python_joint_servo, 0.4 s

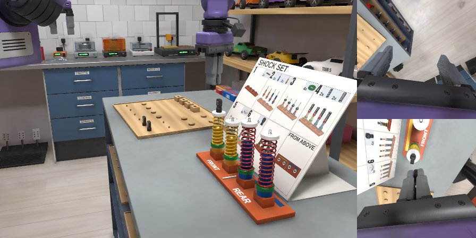R joints 152 23 -58 102 33 -55 -131, 293 -627 1056, 1 1 -100, -95 31 -1, 8. L joints 155 13 23 102 -4 -72 48, 490 166 1153, 0 0 -100, 0 100 0, 94. Torso joints 838. Base. Camera -474 -966 1220, 82 48 -31, 50 -86 0
right.servo_j([2.655, 0.395, -1.020, 1.774, 0.579, -0.955, -2.287])
right.gripper.move(0.008)
left.servo_j([2.704, 0.232, 0.401, 1.778, -0.072, -1.254, 0.846])
left.gripper.move(0.094)
torso.move(0.838)
base.move(0.000, 0.000, 0.000)

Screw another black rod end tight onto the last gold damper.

right.servo_j([2.721, 0.579, -1.153, 1.555, 0.515, -1.072, -2.420])
right.gripper.move(0.000)
left.servo_j([2.702, 0.231, 0.402, 1.774, -0.071, -1.256, 0.847])
